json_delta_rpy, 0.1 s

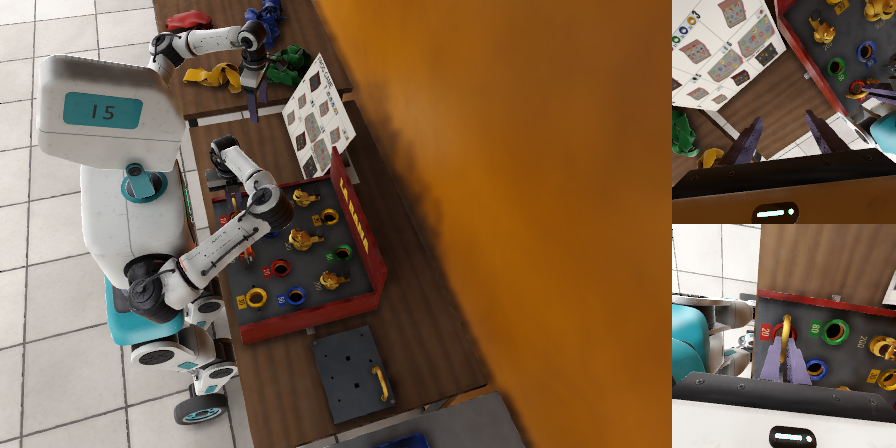R 264 145 163, -1 0 -100, 100 0 -1, 11. L 400 371 328, 0 0 -100, -50 -87 0, 80. Base. Camera 228 -768 1400, 21 52 -83, 95 -30 6

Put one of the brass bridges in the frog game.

{"right": {"position": {"x": 0.0, "y": 0.0, "z": -3.3}, "grip": 0.00}}
